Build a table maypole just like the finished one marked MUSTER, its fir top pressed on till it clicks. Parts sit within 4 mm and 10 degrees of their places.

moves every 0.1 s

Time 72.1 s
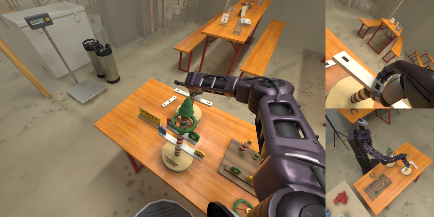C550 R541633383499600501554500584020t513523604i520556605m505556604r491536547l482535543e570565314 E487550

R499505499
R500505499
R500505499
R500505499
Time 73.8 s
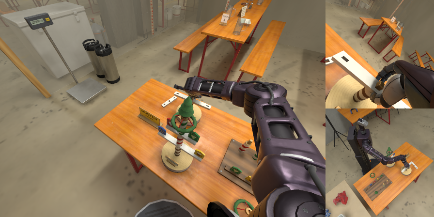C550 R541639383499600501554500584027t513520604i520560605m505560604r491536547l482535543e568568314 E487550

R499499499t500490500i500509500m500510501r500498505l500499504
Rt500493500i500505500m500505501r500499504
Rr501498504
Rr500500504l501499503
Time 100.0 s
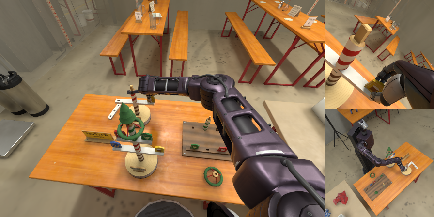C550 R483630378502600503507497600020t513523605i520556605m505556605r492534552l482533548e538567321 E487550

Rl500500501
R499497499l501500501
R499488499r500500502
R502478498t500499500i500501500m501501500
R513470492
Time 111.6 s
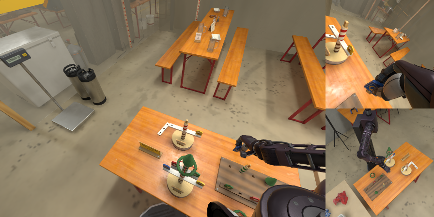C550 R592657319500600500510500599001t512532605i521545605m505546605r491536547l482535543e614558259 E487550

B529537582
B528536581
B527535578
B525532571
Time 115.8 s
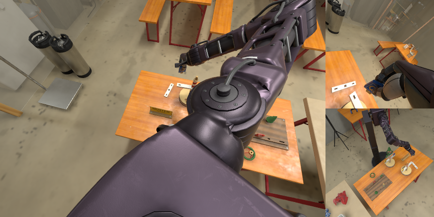C565 R527645377500600501486499599001t512532605i521545605m505546605r491536547l482535543e571551327 E450565

R503552516502519500500
R502554509502519499500
R501554503502518499500
R500552501501517499500
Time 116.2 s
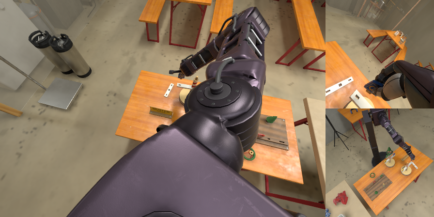C565 R528665381501600502511497599001t512532605i521545605m505546605r491536547l482535543e556563336 E450565

R499543499501513500500
R499533499501508500500
R500518498
hold
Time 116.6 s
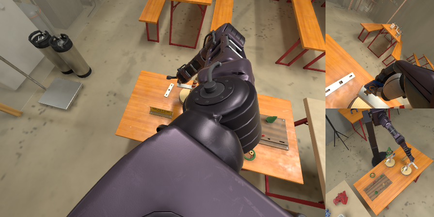C565 R528677381501600503521497598001t512532605i521545605m505546605r491536547l482535543e546573337 E450565

hold
hold
Rt503516493i497493497
R499501500499501499500
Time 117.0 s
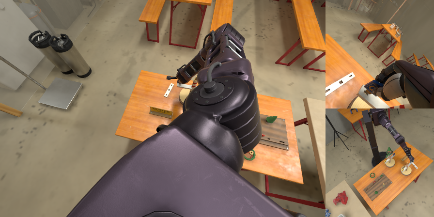C565 R528677381501600503521497598001t512532604i520546605m505546605r491536547l482535543e546574337 E450565

R499503500498502499500
R498505500497503499500
R499505500
R499504500
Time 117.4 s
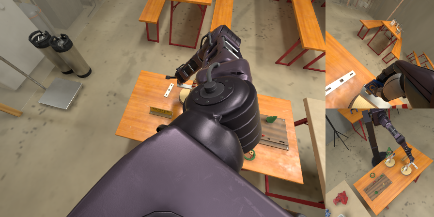C565 R528679381502600500524500597001t512533604i519546605m505546605r491536547l482535543e544575337 E450565

R500504499
R499505499
R499505499
R500504500
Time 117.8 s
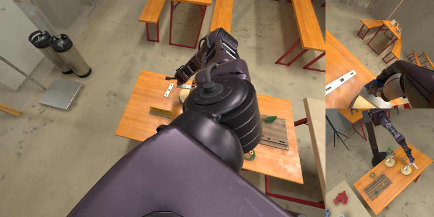C565 R528681381502600500524500597001t512533604i519546605m505546605r491536547l482535543e542577337 E450565

R500504500t502515494i499492497
R500504500
hold
hold
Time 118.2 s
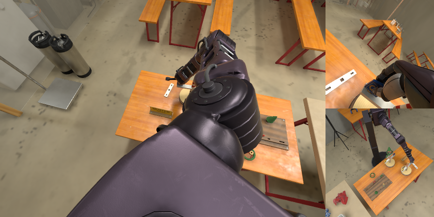C565 R528682381502600500524499597001t512533604i519546605m505546605r491536547l482535543e541578337 E450565

hold
R500500499
hold
R500498499
R499495499
R499492500
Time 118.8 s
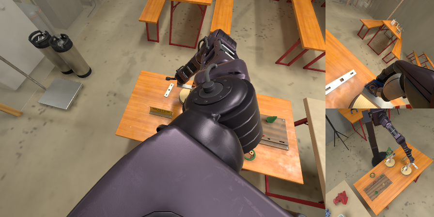C565 R528681381502600500524499597001t512533604i519546605m505546605r491536547l482535543e542578337 E450565

R499491499t501515494
R500491499
R500492499
R499494500
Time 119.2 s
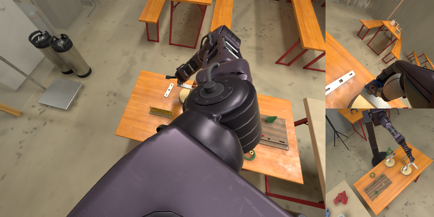C565 R528678381502600500524499597001t512533604i519546605m505546605r491536547l482535543e544575337 E450565

R499496499
hold
hold
hold
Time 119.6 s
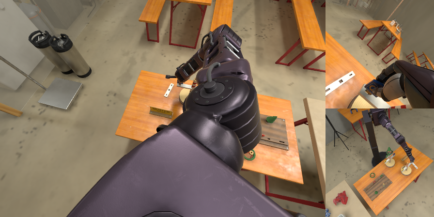C565 R528678381502600500524499597001t512533604i519546605m505546605r491536547l482535543e544574337 E450565

hold
hold
hold
R500499499
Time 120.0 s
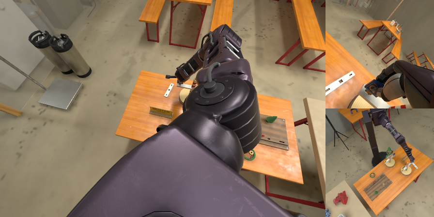C565 R528678381502600500524499597001t512533604i519546605m505546605r491536547l482535543e544574337 E450565

hold
hold
hold
R500501499501500500500
R500502499504499500500
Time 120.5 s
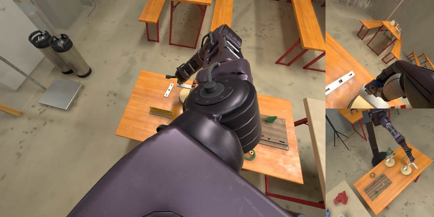C565 R528678381502600501524499597001t512533604i519546605m505546605r491536547l482535543e544575337 E450565

R499504498
R499504498
R499504499501500501500
R499504499
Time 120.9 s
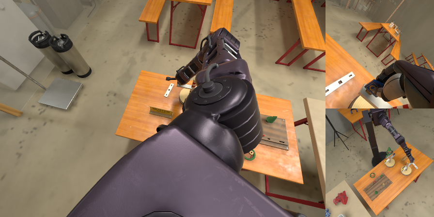C565 R528680381502600504523496597001t512533604i519546605m505546605r491536547l482535543e544577337 E450565

R499504499
R499504499
R500504499
R500505498t501514495
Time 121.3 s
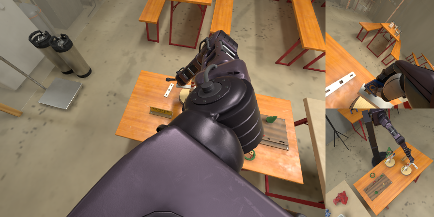C565 R528682381501600504523496597001t512533604i519546605m505546605r491536547l482535543e543578336 E450565

R500504498
R500499499
R500499500
hold
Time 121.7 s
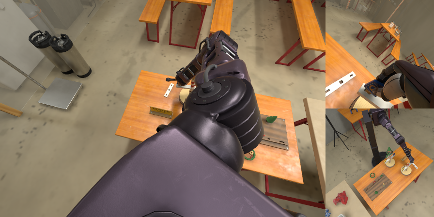C565 R528682382501600504523496597001t512532604i519546605m505546605r491536547l482535543e543578336 E450565

hold
hold
hold
R500500499
R500498499
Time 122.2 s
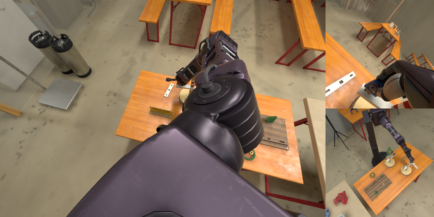C565 R528682382501600504523496597001t512532604i519546605m505546605r491536547l482535543e543578336 E450565

R500495499
R500494499
R500493499
R499493499
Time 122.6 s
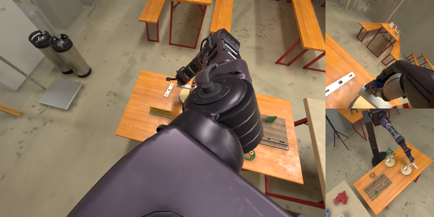C565 R528680381502600504523496597001t512532604i519546605m505546605r491536547l482535543e544577336 E450565

R499493499
hold
hold
hold
hold
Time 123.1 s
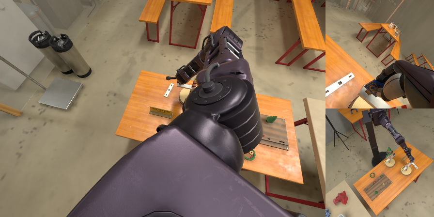C565 R528678381501600504523496597001t512532604i519546605m505546605r491536547l482535543e545575337 E450565

R499500500499500499500
R499501500498500498500
R499503500
R499504499
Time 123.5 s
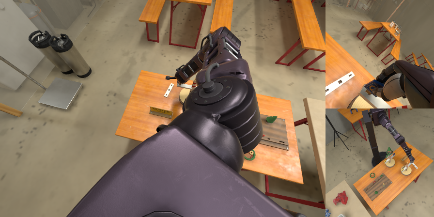C565 R528679382503600502523497597001t512532604i519546605m505546605r491536547l482535543e544576337 E450565

R499504499
R499504499
R500504499
R500504499
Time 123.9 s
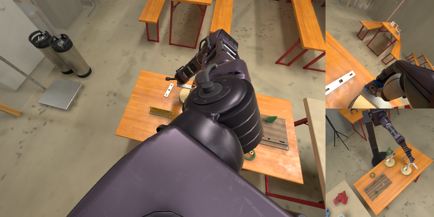C565 R528681382503600502523497597001t512532604i519546605m505546605r491536547l482535543e543577337 E450565

R499504499
R499504498
hold
hold
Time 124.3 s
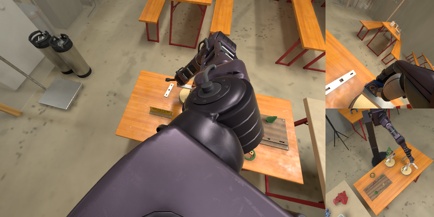C565 R528682381503600502523497597001t512532604i519546605m505546605r491536547l482535543e542579336 E450565

hold
Rt500511496i500494498m500494497
Rt500504499i500498499m500498499
Rt500499500i500501500m500501500
Rt500497500i499503500m500503500
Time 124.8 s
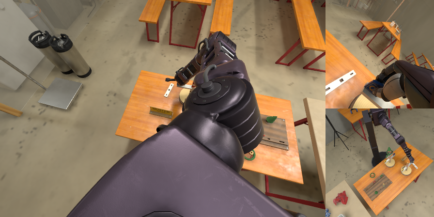C565 R528682381503600502523497597004t512531605i519547605m505547605r491536547l482535543e542579336 E450565

Rt500495500i499505500m500505500
Rt501492500i500508500m500509500r500500503l501498502
Rm500507500r500499503l500499502
Rt501496500i501504500r500498506l500499505
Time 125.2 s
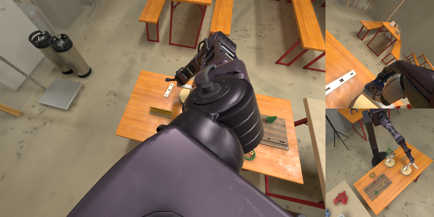C565 R528682381503600502523497597019t512523604i519555605m505555605r491535550l482534545e542579336 E450565

Rr500500503l500499504
Rr500500503l500500503
Rr500500502
Rl501500501
R500498499r500500502
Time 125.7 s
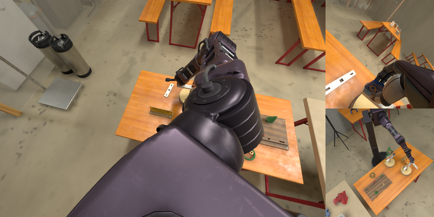C565 R528682381503600502523497597020t513523604i520555605m505556605r492534554l482533549e542579336 E450565

R500490499
R501478499500501500500t500494500i500507500m500506500r500500501l500500501
R507464499500506500500t500488500i500512500m500512500
R514455499500512500500
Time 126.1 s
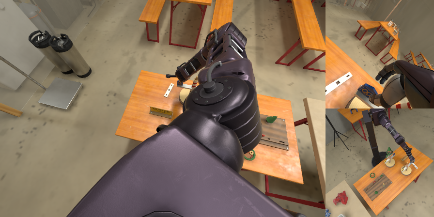C565 R530673381503600502528497596036t513515605i520564605m505564605r492534555l482533550e547573337 E450565

R525452499500517500500
R534453499500519501500
R541457499500520501500
R545460500500520501500
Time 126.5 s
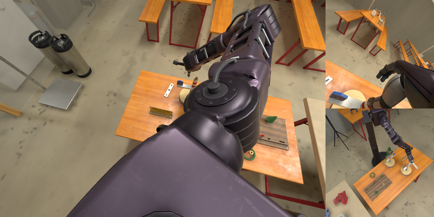C565 R543655381503600502551497586044t513511604i520567605m505568605r492534555l482533550e560560334 E450565

R546462499500520500500
R547463498500519500500
R546464496500519500500
R547464494500520500500e528481477
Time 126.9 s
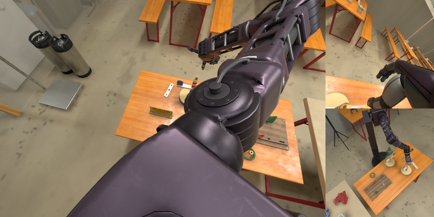C565 R561641380503600501572497570044t513511604i520567605m505568605r492534555l482533550e572550327 E450565

R545464491500520501500e526484475
R545464488500520501500e525485473
R544464485500519501500
R543464483500519500500
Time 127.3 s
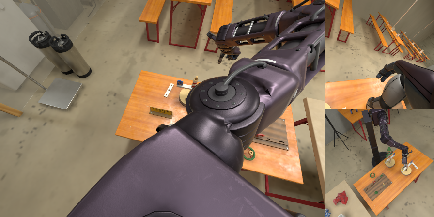C565 R579627376501600501588499548044t513511604i520567605m505568605r492534555l482533550e581544316 E450565

R542463481500519500500
R541464479499520500500
R540466476499520501500e508474479
R540467475500519500500e503467482
